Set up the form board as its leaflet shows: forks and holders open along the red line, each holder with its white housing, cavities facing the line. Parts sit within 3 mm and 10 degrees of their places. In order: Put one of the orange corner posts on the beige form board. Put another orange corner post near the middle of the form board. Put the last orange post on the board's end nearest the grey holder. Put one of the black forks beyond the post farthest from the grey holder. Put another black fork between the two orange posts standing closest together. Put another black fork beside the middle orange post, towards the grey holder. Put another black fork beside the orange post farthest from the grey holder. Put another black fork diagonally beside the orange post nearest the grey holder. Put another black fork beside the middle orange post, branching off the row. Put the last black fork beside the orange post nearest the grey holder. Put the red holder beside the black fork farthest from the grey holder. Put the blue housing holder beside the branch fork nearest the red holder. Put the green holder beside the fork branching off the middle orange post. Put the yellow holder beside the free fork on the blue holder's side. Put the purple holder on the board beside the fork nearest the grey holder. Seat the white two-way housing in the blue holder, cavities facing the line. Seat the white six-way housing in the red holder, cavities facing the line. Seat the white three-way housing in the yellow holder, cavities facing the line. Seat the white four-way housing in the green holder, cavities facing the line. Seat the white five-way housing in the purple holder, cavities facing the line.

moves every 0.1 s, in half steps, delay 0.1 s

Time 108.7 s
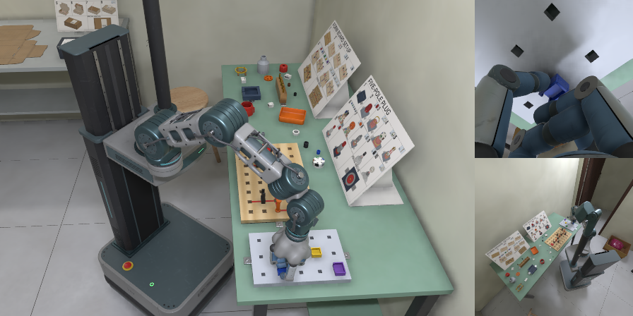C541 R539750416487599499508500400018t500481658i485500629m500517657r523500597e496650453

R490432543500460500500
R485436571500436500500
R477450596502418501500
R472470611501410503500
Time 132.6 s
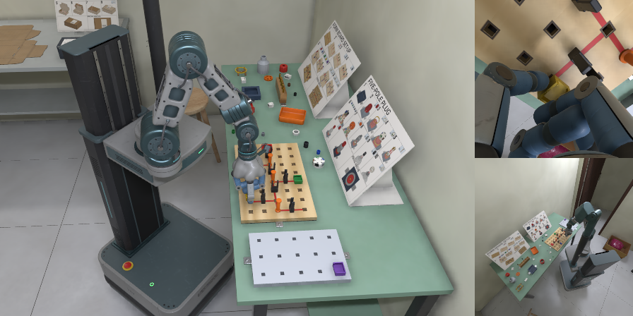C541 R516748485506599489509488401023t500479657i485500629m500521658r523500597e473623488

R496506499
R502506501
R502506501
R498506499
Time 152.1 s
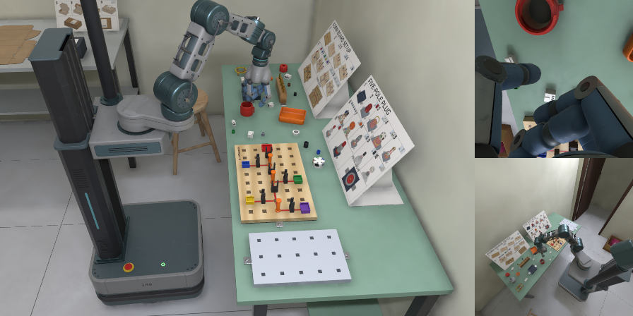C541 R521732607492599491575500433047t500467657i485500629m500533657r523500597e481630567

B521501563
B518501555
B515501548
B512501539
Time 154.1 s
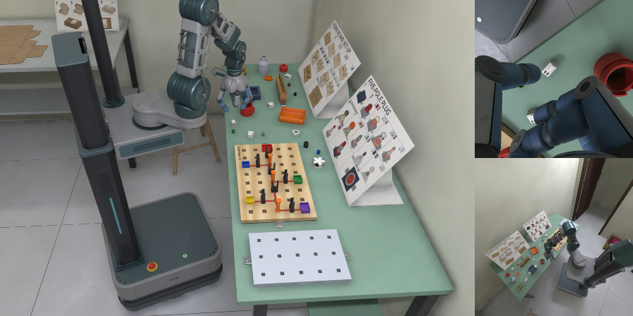C541 R500741600500600500596500527047t500467657i485500629m500533657r523500597e474620561

R499532497e512518515
R500510500
hold
hold
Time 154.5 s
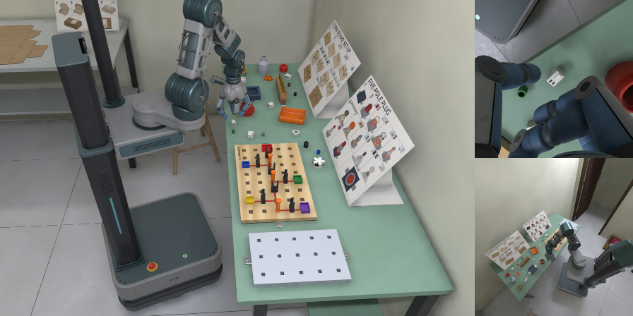C541 R499747599500600500596500529047t500467657i485500629m500533657r523500597e477623564

hold
R501510503499496502500
R501522503497490501500
R501532503
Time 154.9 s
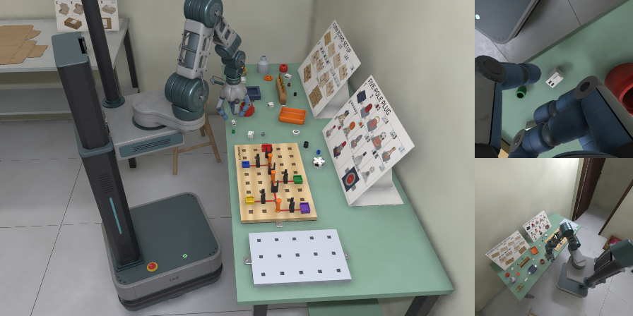C541 R500749600500600500595500531047t500467657i485500629m500533657r523500597e477624565

R502532501
R500526500
R500518500
R498510499
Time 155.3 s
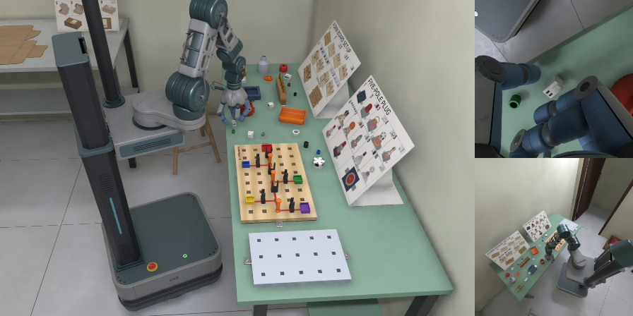C541 R500755600500600499594501533047t500467657i485500629m500533657r523500597e480627570

hold
R500500500
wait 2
Rt500509502m500494501
hold
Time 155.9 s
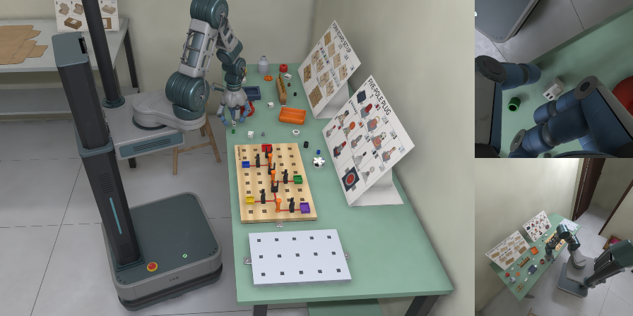C541 R500756600500600499594501533046t500467657i485500629m500533657r523500597e481627571

Rt500511500m500494501
Rt500511499m500494501
Rm500494501
Rt500504499m500494500
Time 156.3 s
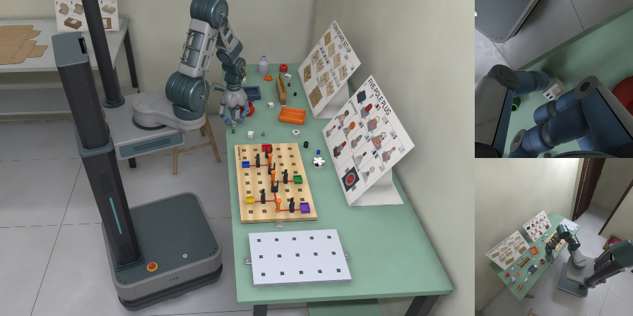C541 R500756600500600499594501533024t500482658i485500629m500525659r523500597e481627571

Rm500492499
Rm500491499
hold
hold
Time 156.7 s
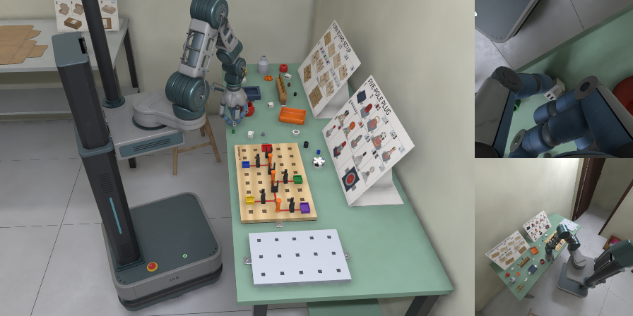C541 R500756600500600499594501533013t500484657i485500629m500516658r523500597e481627571

Rt500501500m500498499
Rm500497498
Rt500502499m500496497
Rt500506499
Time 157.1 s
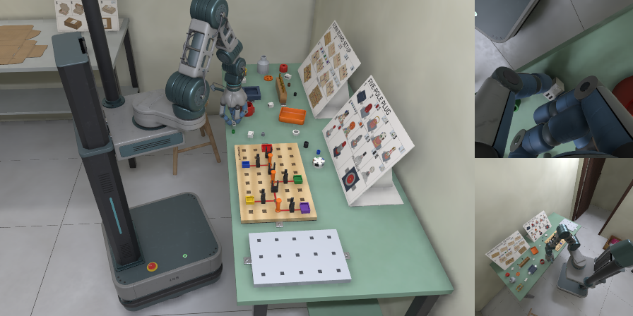C541 R500756600500600499594501533012t500484658i485500629m500514658r523500597e481627571

Rt500509499
Rt500510498m500496498
Rt500509497m500494497
Rm500491497
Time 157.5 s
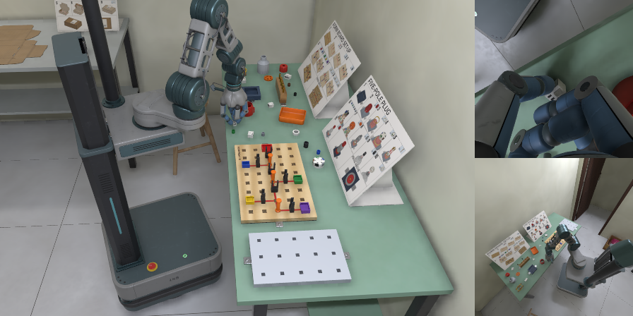C541 R500756600500600499594501533010t500488658i485500629m500517658r523500597e481627571

Rt500504496
hold
hold
hold
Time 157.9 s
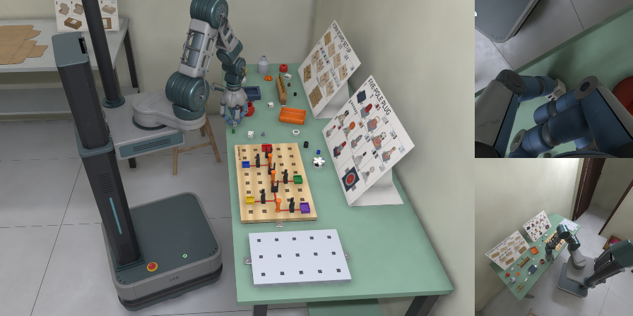C541 R500756600500600499594500533010t500488657i485500629m500516659r523500597e481627571

hold
R501476496
R501452490500494500500
R506436464500478500500
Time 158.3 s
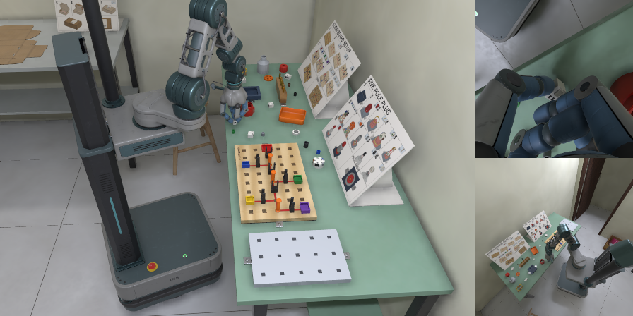C541 R500752599500600499594500533010t500488657i485500629m500516659r523500597e480626570

R511436436500460500500
R518450407500446500500e457482400
R520466389499438502500e459494402
R521482379499434502500
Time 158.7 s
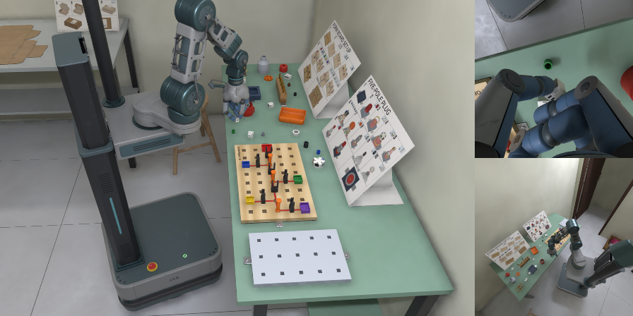C541 R503741584500600500579500561010t500488657i485500629m500516659r523500597e472621552

R521492379500434500500
R523500379500434500500
R522502377498436499500e478504446
R521504379498436499500
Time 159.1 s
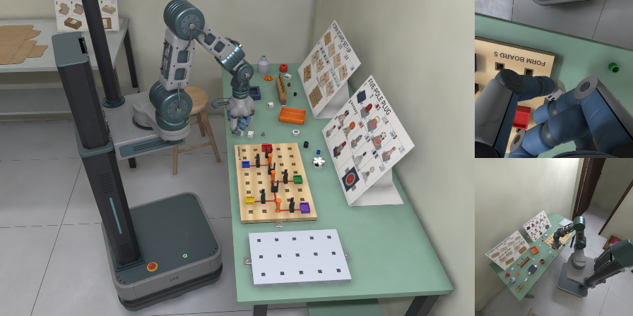C541 R507739558500600501542499591010t500488657i485500629m500516659r523500597e465620536

R519508384498438499500
R521514399500446500500
R517522417498456499500
R510528444498474499500
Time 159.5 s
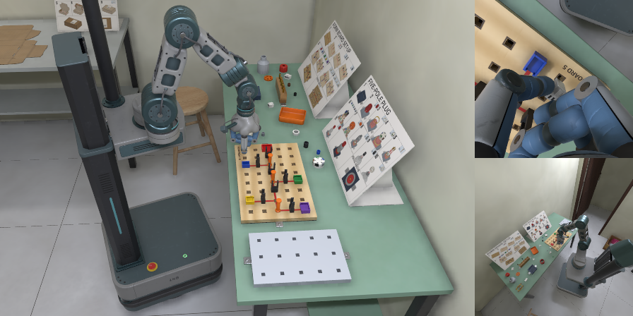C541 R511741535500600501501499600010t500488657i485500629m500516659r523500597e464621527

R505530472498490499500
R503520491
R499508497
hold
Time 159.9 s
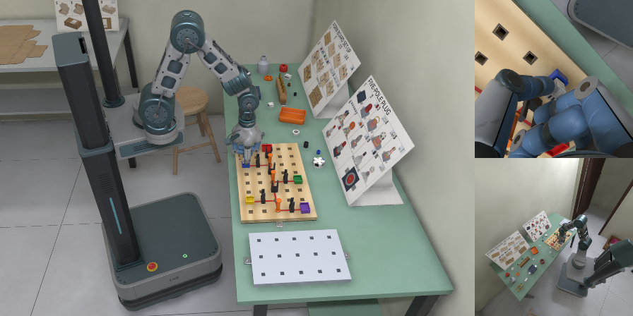C541 R513746529500600500493500600010t500488657i485500629m500516659r523500597e469624525

hold
hold
hold
R503500503500498500500
hold
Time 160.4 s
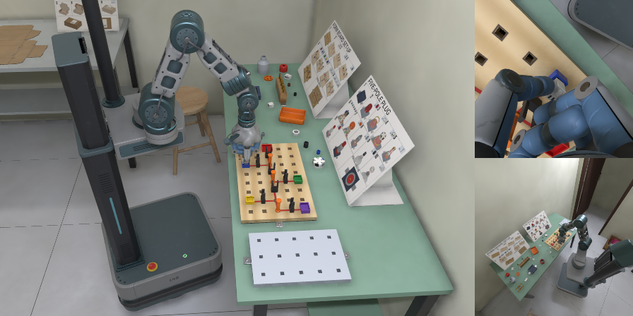C541 R512746529500600500493500600010t500488657i485500629m500516659r523500597e469624525

R503504503
R499508502
R500508500
R500508500
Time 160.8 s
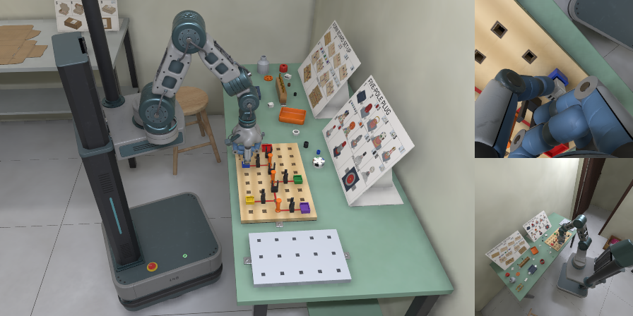C541 R513747530500600500492500600010t500488657i485500629m500516659r523500597e470624525

R500506500
hold
R500500500
hold
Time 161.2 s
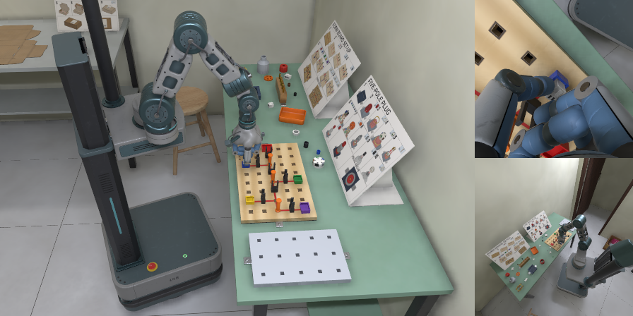C541 R513748530500600500492500600010t500488657i485500629m500516659r523500597e471625525

hold
hold
R500504500
R499508497
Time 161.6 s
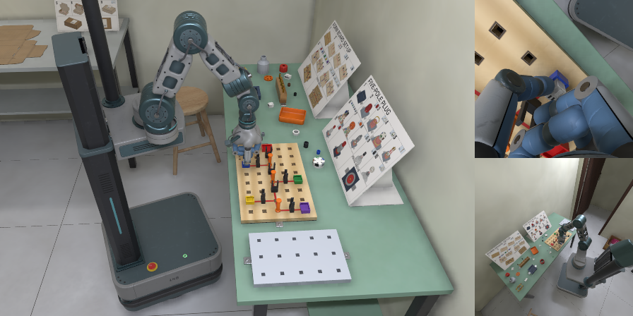C541 R513749530500600500492500600010t500488657i485500629m500516659r523500597e471625525

hold
hold
Rt500490500m500506500
Rt500491499
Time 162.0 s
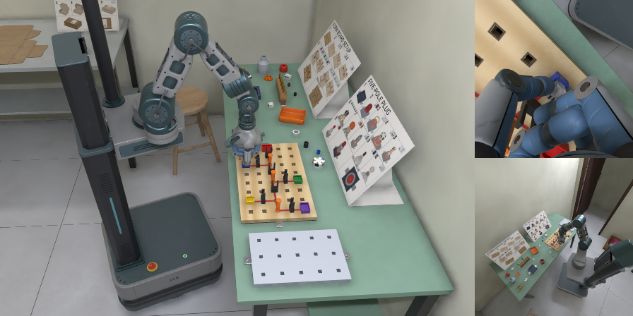C541 R513749530500600500492500600010t500488657i485500629m500516659r523500597e471625525

Rt500491498m500506500
Rt500490499m500506500
Rt500488501m500506499
Rt500491502m500506499
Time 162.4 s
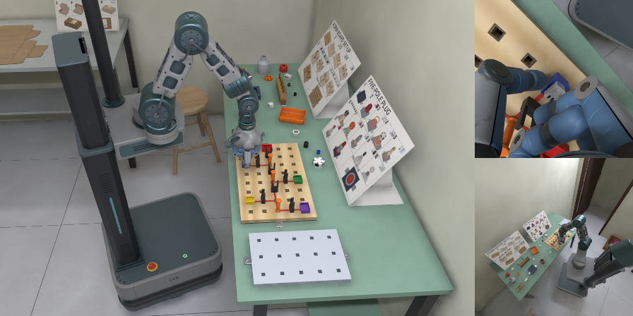C541 R513750529500600500492500600030t500474655i485500629m500523659r523500597e471625525

Rm500506499
Rt500499501m500506499
Rm500505500
Rm500503500
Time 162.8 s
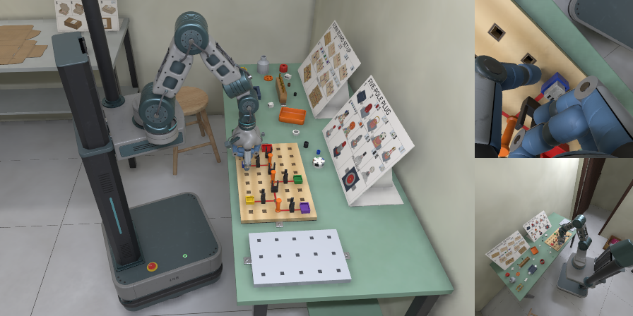C541 R513749529500600500492500600044t500468657i485500629m500531657r523500597e471625525

hold
hold
R500476506
R499452521
R499444554
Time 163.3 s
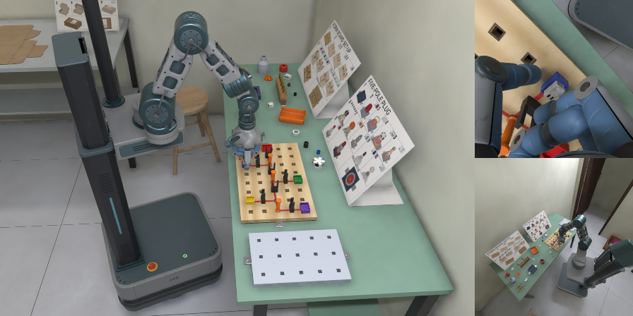C541 R513748530500600500492500600046t500468657i485500629m500533657r523500597e470624525

R498452588
R500468614499498502500
R498482621
R498492626
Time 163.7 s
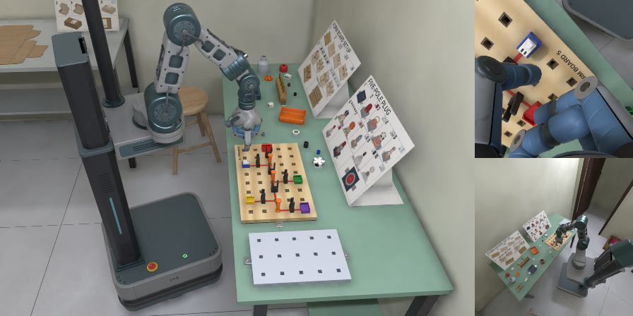C541 R512738546500600500492500600046t500468657i485500629m500533657r523500597e465621531

R498498628502498501500
R498500628e528510556
R498500626e529514560
R497500625500498500500e531514567
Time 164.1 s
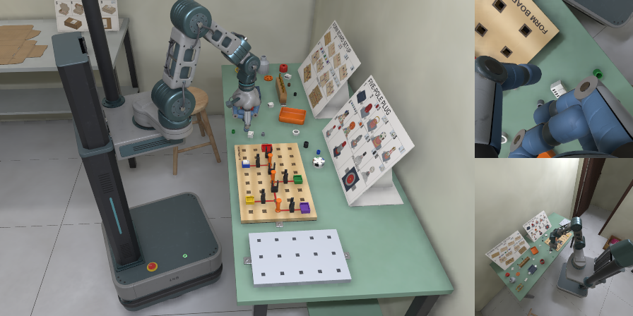C541 R512737574500600500491500600046t500468657i485500629m500533657r523500597e470621543

R498500628
R498500628
R498500626503498499500
R498500626
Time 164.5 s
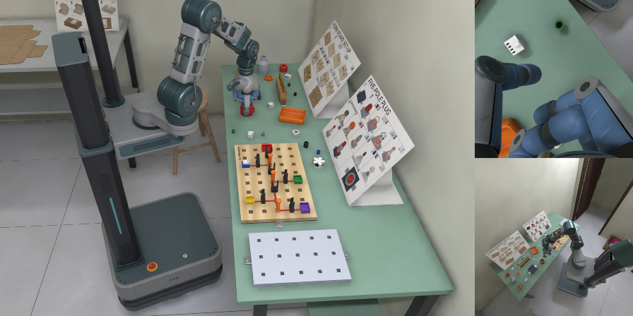C541 R512737601500600499490501600046t500468657i485500629m500533657r523500597e477625559

R498500626
R497500625
R497500625502498501500
R498500628
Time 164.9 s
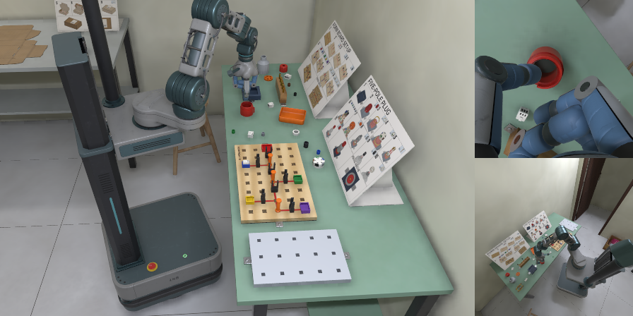C541 R511737627500600499489501599046t500468657i485500629m500533657r523500597e482629577

R498500628501498498500e512540592
R498502628501498498500e507544587
R497502625
R498506626
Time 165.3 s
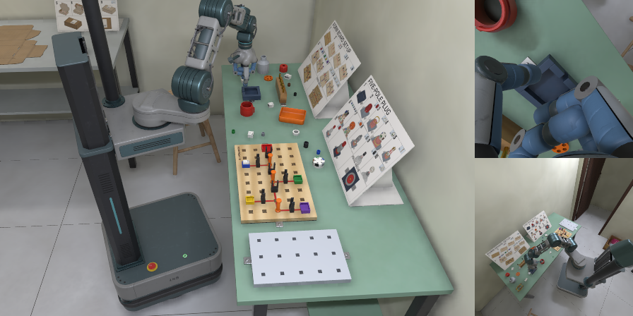C541 R511737655500600499488501599046t500468657i485500629m500533657r523500597e485638597

R497512623503498499500
R498522609
R498532590
R500542559
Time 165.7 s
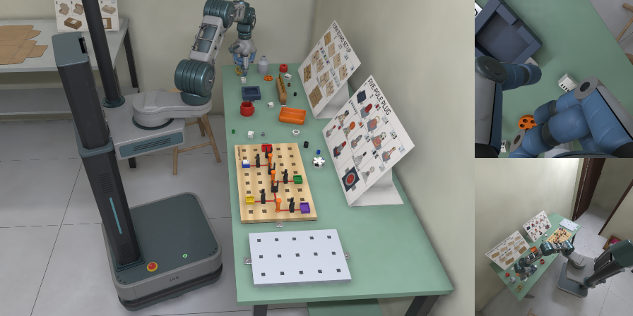C541 R510739680500600499487501599046t500468657i485500629m500533657r523500597e486648618

R501544528
R502528507
hold
hold
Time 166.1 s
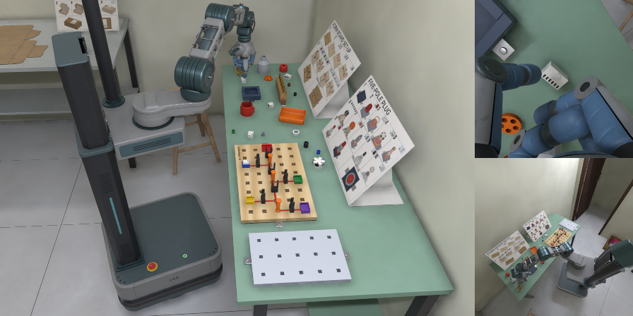C541 R510747689500600500487500599046t500468657i485500629m500533657r523500597e487655626

hold
hold
R501510498500498500500
R499522497
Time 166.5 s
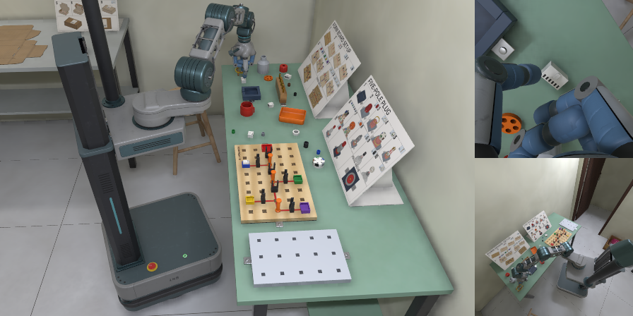C541 R510747688500600500487500599046t500468657i485500629m500533657r523500597e487655626

R499532497
R500532500
R500528500
R500520500
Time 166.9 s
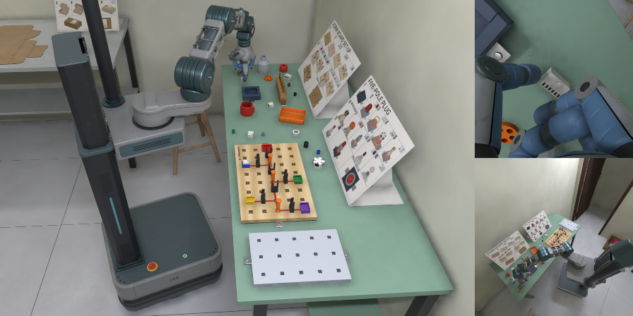C541 R510753688500600500486500599046t500468657i485500629m500533657r523500597e487658627

hold
hold
hold
R500500500t500508500m500494500
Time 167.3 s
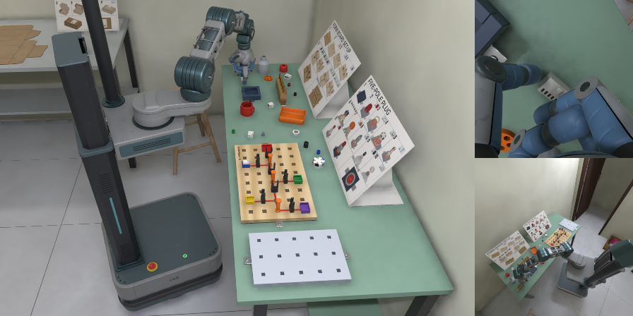C541 R510756688500600500486500599046t500468657i485500629m500533657r523500597e487659627

hold
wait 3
Rm500499500
Rm500498500
Rt500501501m500497500
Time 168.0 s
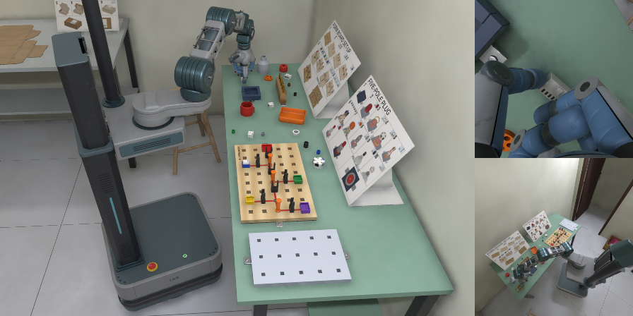C541 R510756688500600500486500599033t500475657i485500629m500527658r523500597e487659627

Rt500502501
Rm500497499
Rt500502499
Rt500502498m500497498
Rt500502497
R500486500m500497498
R500462500t500501498m500497498
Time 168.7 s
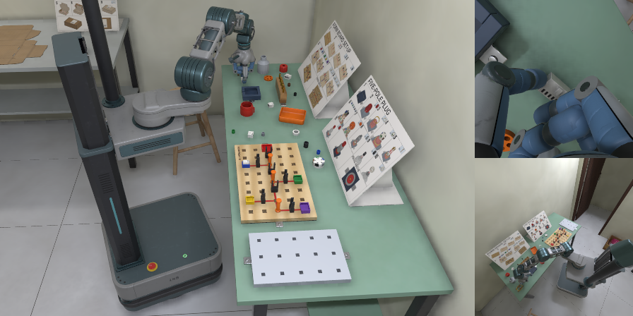C541 R510756688500600500486500599031t500476657i485500629m500526657r523500597e487659627

R502440486500504500500
R506424464500514500500e500456456
R511428434499526502500
R517444404499536502500
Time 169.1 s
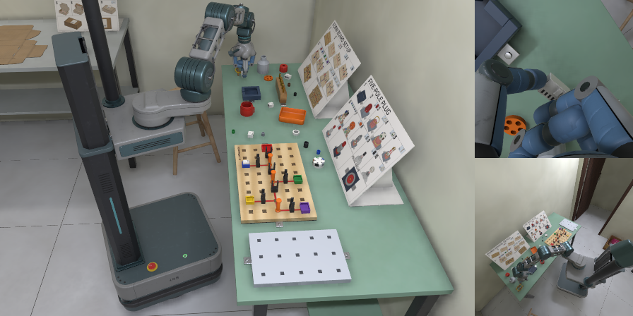C541 R511744685500600500491500600031t500476656i485500629m500526657r523500597e487652622

R521466385497542501500
R522482377497544501500
R523494373500544500500
R523498373500544500500
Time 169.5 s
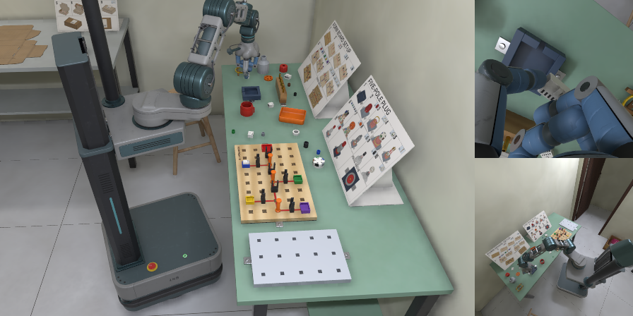C541 R514736662500600500519500598031t500476656i485500629m500526656r523500597e487640603

R521498372497544501500
R521500374497544501500e495474412
R521500374499544502500e494480410
R522500375499544502500
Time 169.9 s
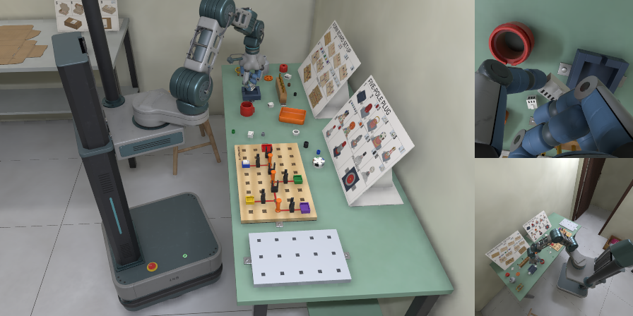C541 R519736636501600500550500587031t500476656i485500629m500526656r523500597e486632583

R522500375499542502500
R522500375498542499500
R521500374498544499500
R521500374499544502500
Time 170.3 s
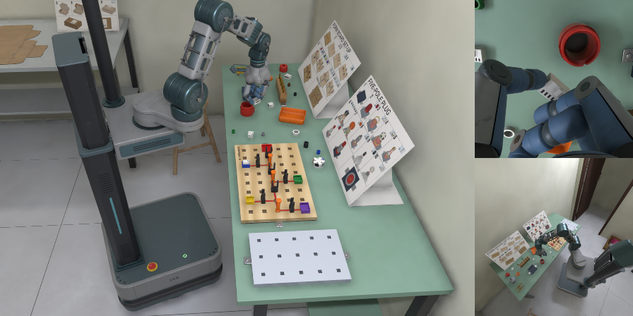C541 R524736609500600501575499567031t500476656i485500629m500526656r523500597e484628565

R522500375499542502500
R522500375498542499500
R522504377498544499500
R521510379500544500500
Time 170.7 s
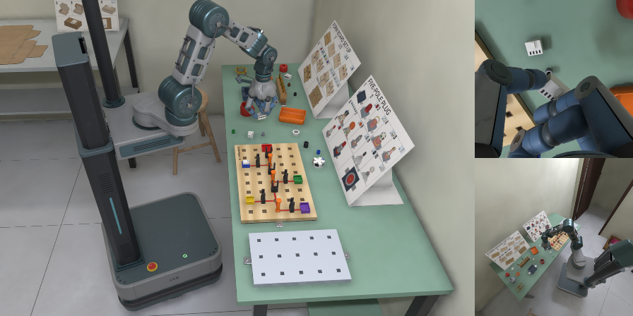C541 R528736582500600500592500540031t500476656i485500629m500526656r523500597e482625550

R520518389500538500500
R516530406498532499500e509514461
R511538434497522501500
R505540466
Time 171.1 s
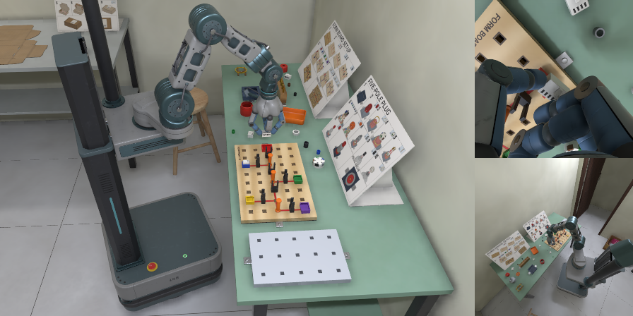C541 R532740558500600500599500512031t500476656i485500629m500526656r523500597e482626540

R502532488
R501516498
hold
R500500500501500498500
